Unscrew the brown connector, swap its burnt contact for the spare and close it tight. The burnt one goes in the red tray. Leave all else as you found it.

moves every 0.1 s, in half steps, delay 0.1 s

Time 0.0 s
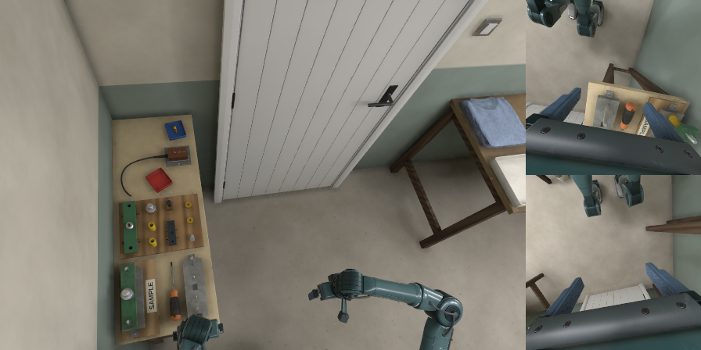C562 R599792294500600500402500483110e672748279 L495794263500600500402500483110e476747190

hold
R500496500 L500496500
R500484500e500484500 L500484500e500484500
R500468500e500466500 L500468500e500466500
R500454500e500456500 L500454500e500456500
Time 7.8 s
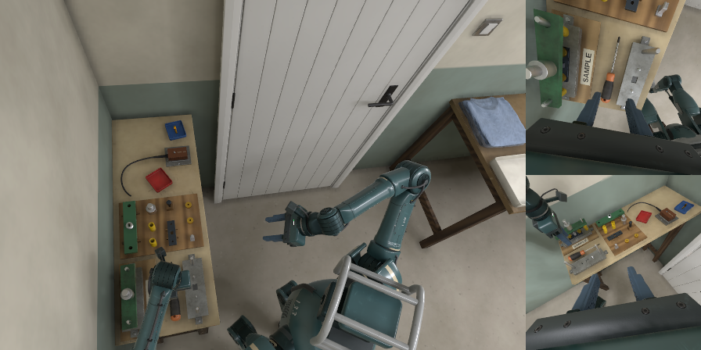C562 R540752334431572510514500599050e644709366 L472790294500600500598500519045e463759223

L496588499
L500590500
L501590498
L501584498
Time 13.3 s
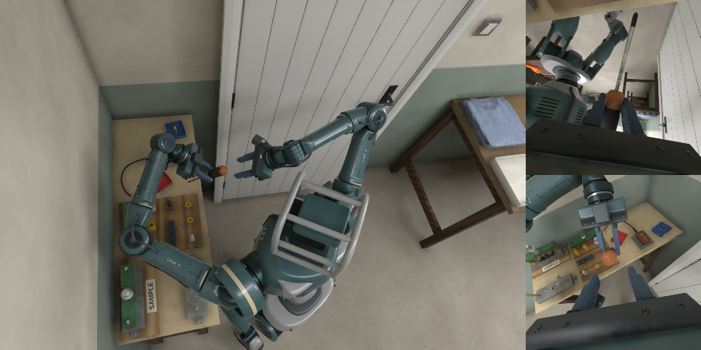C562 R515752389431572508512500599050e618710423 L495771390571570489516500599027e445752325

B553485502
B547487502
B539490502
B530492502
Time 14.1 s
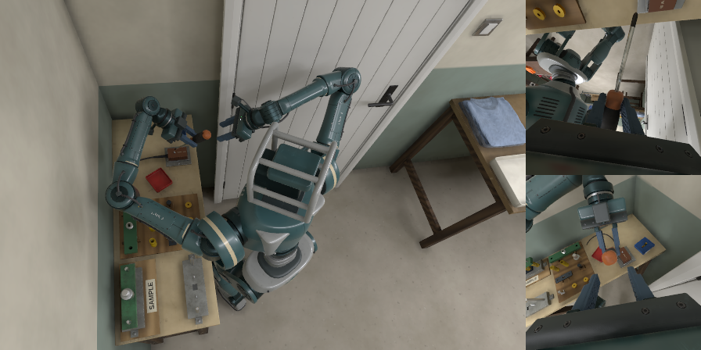C562 R500752421431572507511500599050e603710455 L480771421571570489515500599027e431752355

hold
hold
hold
hold
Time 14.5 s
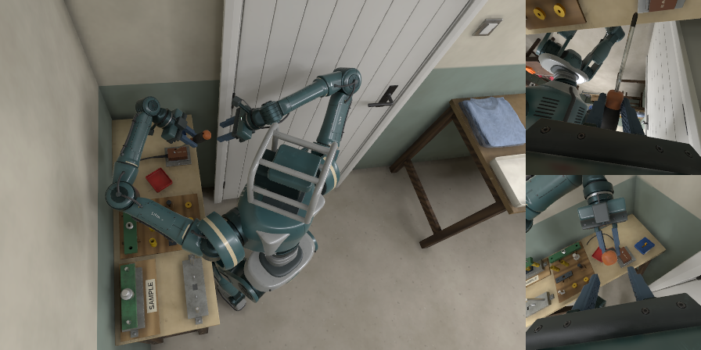C562 R500752420431572508511500599050e603710455 L480771421571570490515500599027e431752355

R466512500499504491500
R434526502497508484500
R425544504497506489500
R439554506499504496500
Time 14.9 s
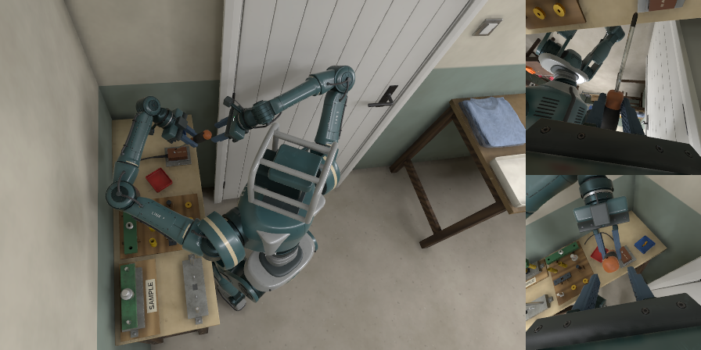C562 R496754420434575509513500599050e594707454 L480771421571570490515500599027e431752355

R456548507
R467538504500500500500
R482520503
hold
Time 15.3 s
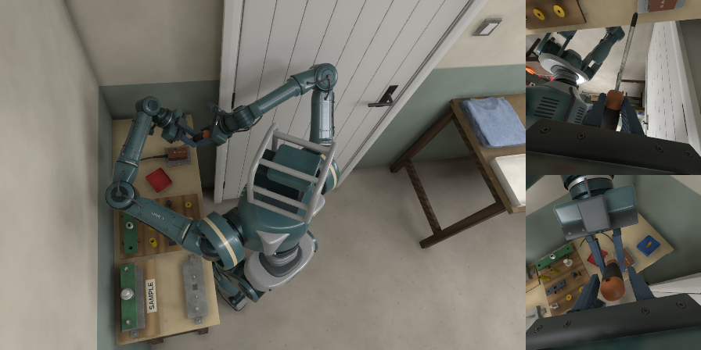C562 R483765421438578510515500599050e581708454 L480771421571570490515500599027e431752355

R500500500
hold
R500500500
R497496501e501494496
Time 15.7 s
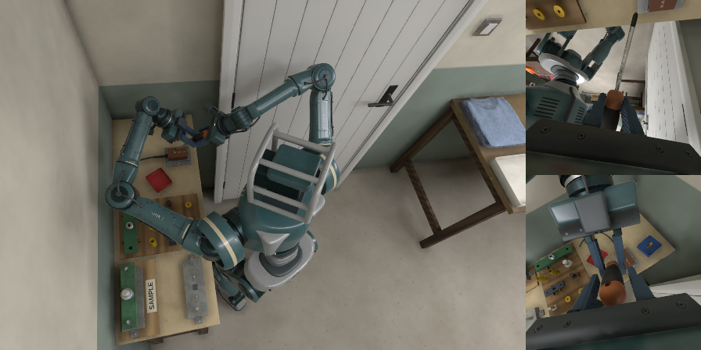C562 R482766422438577510515500599050e580708454 L480771421571570490515500599027e431752355

R493494502
hold
hold
R500498500
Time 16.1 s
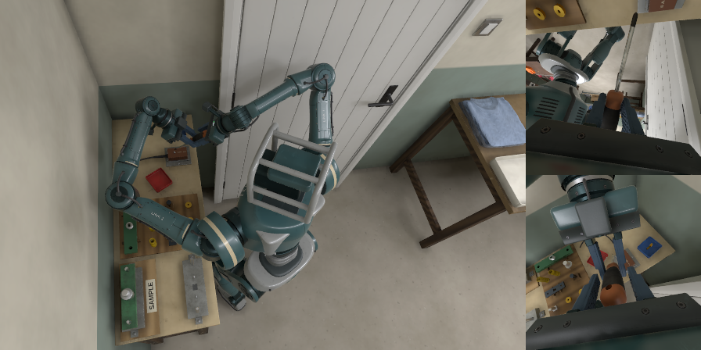C562 R481765422438577510515500599050e579707454 L480771421571570490515500599027e431752355

hold
R500500500500500500460
R500500500500500500460
R500500500500500500460
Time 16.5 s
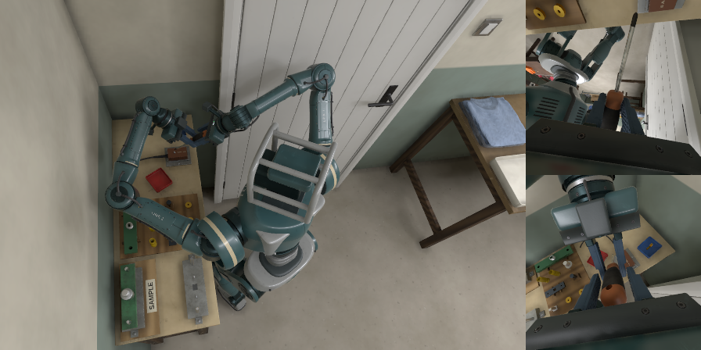C562 R481765422438577509515500599042e579707454 L480771421571570490515500599027e431752355

R500500500500500500462
hold
hold
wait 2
L501500498500500500539
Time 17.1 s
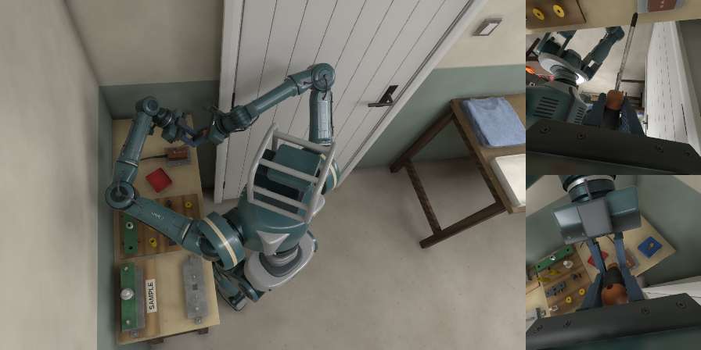C562 R481765422437577509515500599033e579708454 L480771421571570490515500599027e431752355

hold
hold
hold
hold
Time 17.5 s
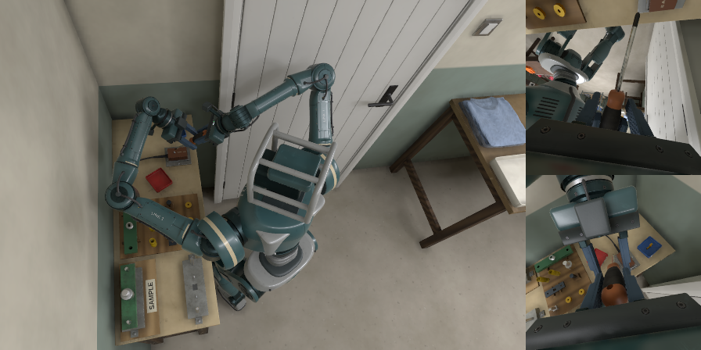C562 R481765422438578509515500599033e579708454 L480771421571570490515500599051e431752355

hold
hold
hold
L482484505
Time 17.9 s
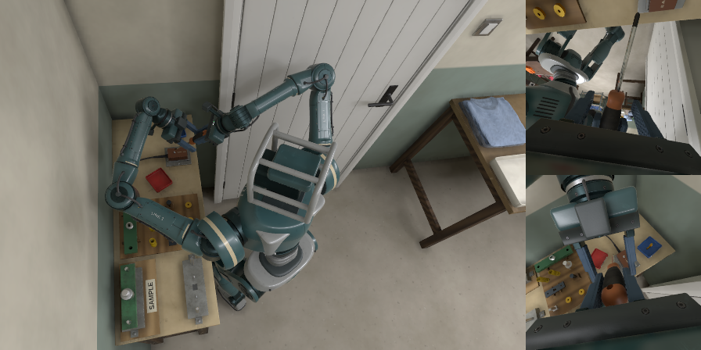C562 R481765422438578509515500599033e579707454 L480771421571570490515500599066e431752355

L449454509496496501500
L438448512484484503500
L448470511466466508500
L459496510448448511500
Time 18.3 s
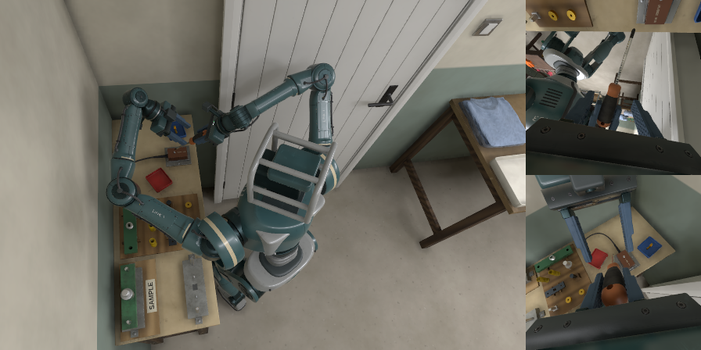C562 R481765422438578510515500599033e579707454 L470763423571570490506508600066e433748357

L467512511439436514500e506476500
L474524511433428514500e504478499
L478528510430424516500e504484499
L478532510428420515500e504486501
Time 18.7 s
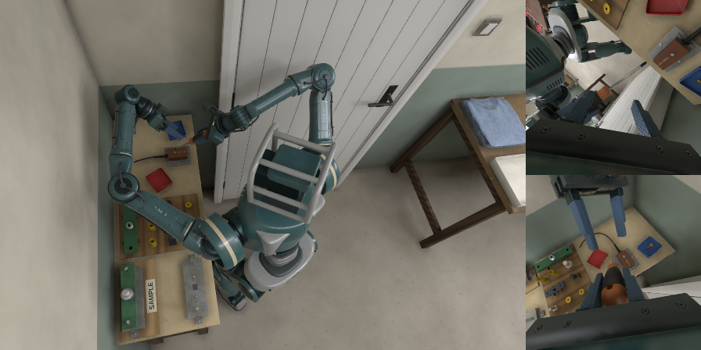C562 R481765422438578509515500599033e579708454 L463766425569572491458550576066e434743358

L480532510428418515500e504488501
R490500505487518496500 L480532510428418515500e506488502
R473502512462548486500 L481534509429416513500e505488506
R460504519448568477500 L478534510431416514500e506490506
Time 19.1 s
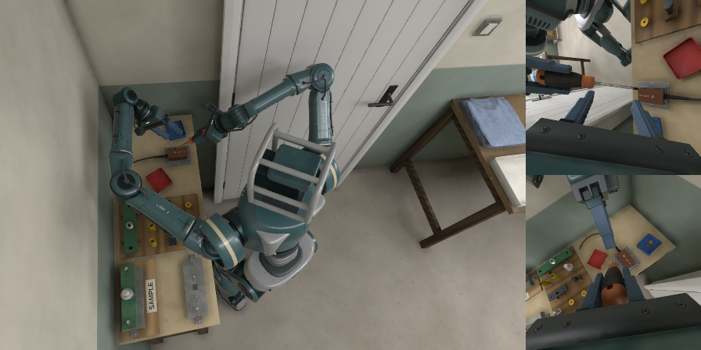C562 R479765423441580510525507597033e578707453 L459773427566575492425566504066e435740358

R456504520447578475500 L478534510431416514500e508492509
R456504520453582477500 L480532510431414512500e503504509
R459502518459586477500 L481532509431414512500
R459502518464586474500 L481534509433414512500e501512511
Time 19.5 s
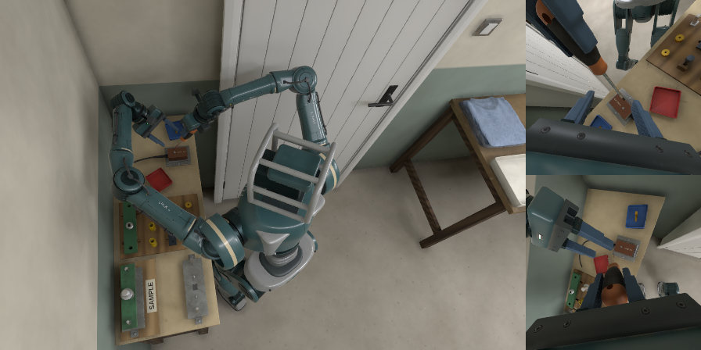C562 R470766427462592506577528558033e564708449 L454780429564577494443541429066e436739360

R458500520469588473500 L480534510433414512500e503514511
R458502520475588473500 L480532510434414510500e505512512
R458502520481588473500 L480532510434412510500e505514512
R463508518486580477500 L481536509438414510500e501516509
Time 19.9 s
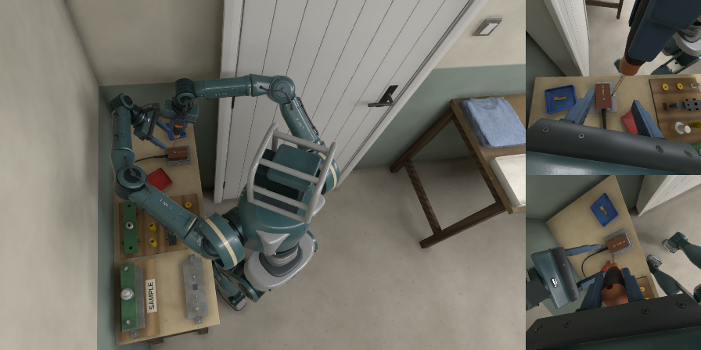C562 R461767431486599502599514491033e546711440 L450787432561579495501493400066e437742363

R468516515491566481500 L481538509440414510500e501516511
R477530512496546486500 L483546507447424508500e501518509
R489546507500522494500 L487560507458440508500e499532508
R496542505 L492554504473462504500e498532506
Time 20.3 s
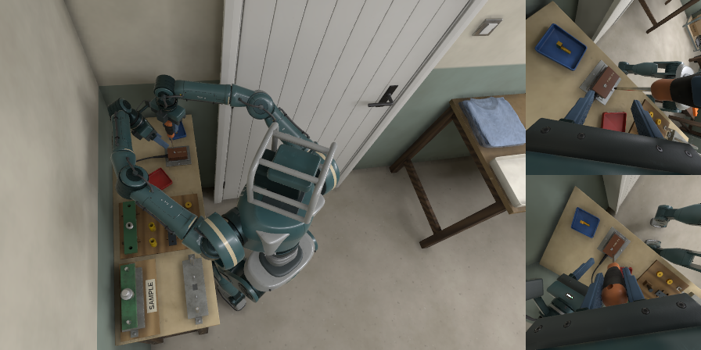C562 R455772433500600500587500450033e531721430 L446797433559581496555457429066e438746365

R499522502500502500500 L497528503489484503500e500518500
L500504500497496501500
hold
L500500500
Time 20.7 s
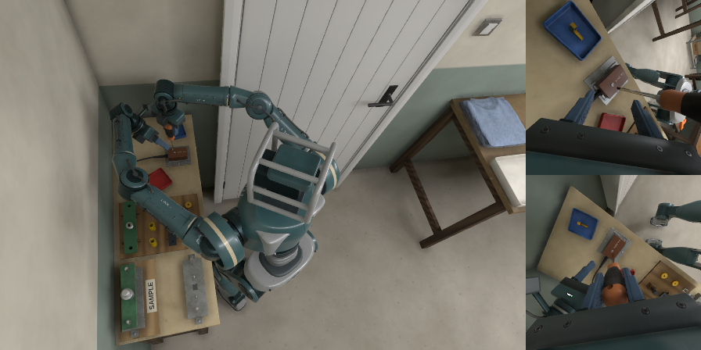C562 R455776433500600500586500448033e530723431 L445802434558581496564452440066e437750366

R499500502
R500504506
R499508508499500497500
R499510508
R501510504
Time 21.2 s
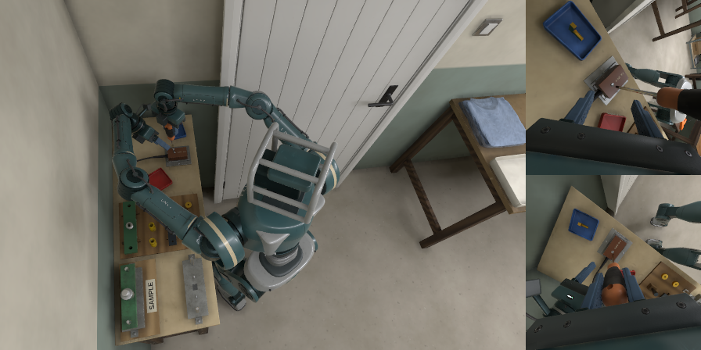C562 R455777435501600500586499449033e530724431 L445802434558581497564452440066e437750366

R501510503
R500512500
R500514500
R500510500
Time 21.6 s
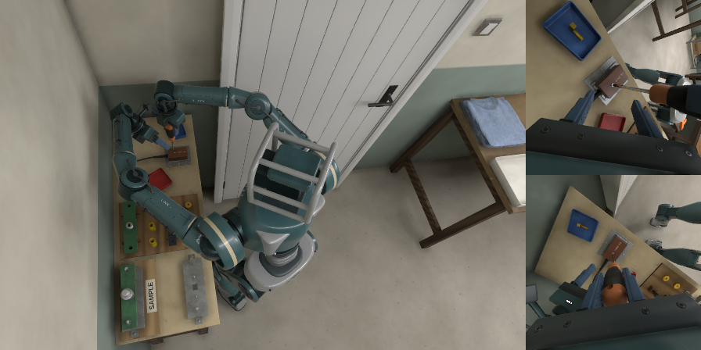C562 R455780435501600499586499449033e530725432 L445802434558581496564452440066e437750366

hold
hold
R498506499500450500500
R497506501500402500500
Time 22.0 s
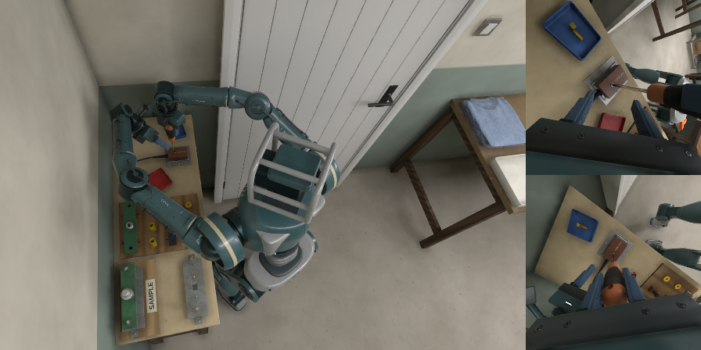C562 R455780435501600499586499448033e530725432 L445802434558581497564452440066e437750366

R496506501500384500500
R496506499500382500500
R498504499500382500500
R498504499500380500500
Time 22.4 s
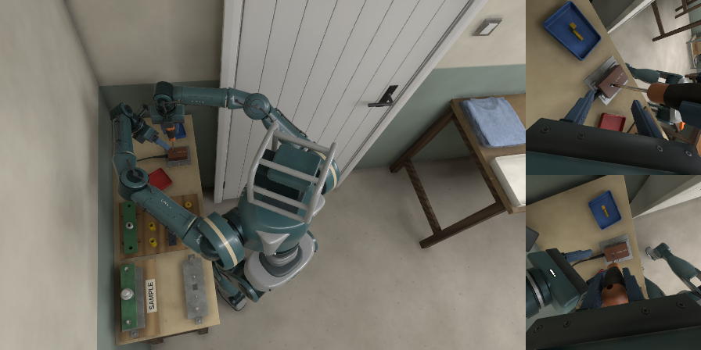C562 R455781435502600501597498525033e529728433 L445802434558581496564452440066e437750366

R498504499500380500500
R499504497500382500500
R501504498500382500500e506502508
R501504498500390500500
